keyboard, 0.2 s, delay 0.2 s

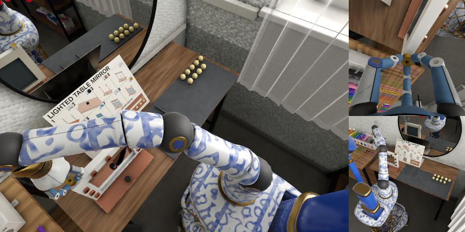R -318 606 129, 0 100 0, 77 0 -64, 20, tips 0 -18 145, 17 9 145, -15 9 145. Base. Camera 905, 0 86 51, 100 0 0

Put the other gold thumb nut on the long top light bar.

> f4 e24 x15
